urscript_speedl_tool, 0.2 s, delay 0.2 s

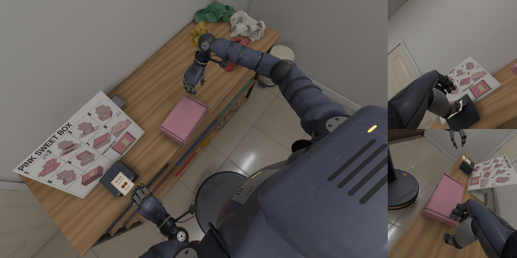R -9 744 502, 11 99 11, -68 15 -71, 40, tips 15 19 124, 21 74 125, 4 74 125, -13 75 122, -27 77 109. L -227 751 32, -58 58 58, 41 81 -41, 30, tips 15 -24 125, 21 -69 125, 4 -69 125, -12 -70 121, -28 -72 109. Base. Camera 1749, -4 93 36, 100 4 0

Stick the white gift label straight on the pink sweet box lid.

speedl(in_tool([0.000, 0.000, 0.000, 0.00, 0.00, 0.00]), a=5) # right
rq_move(148) # right
set_thumb([0.000, 0.000, 0.000]) # right
set_index([0.000, 0.000, 0.000]) # right
set_middle([0.000, 0.000, 0.000]) # right
set_ring([0.000, 0.000, 0.000]) # right
set_little([0.000, 0.000, 0.000]) # right
speedl(in_tool([-0.068, 0.025, 0.134, 0.00, 0.00, 0.00]), a=5) # left
rq_move(175) # left
set_thumb([0.000, 0.000, 0.000]) # left
set_index([0.000, 0.000, 0.000]) # left
set_middle([0.000, 0.000, 0.000]) # left
set_ring([0.000, 0.000, 0.000]) # left
set_little([0.000, 0.000, 0.000]) # left
set_base([0.000, 0.000, 0.00])
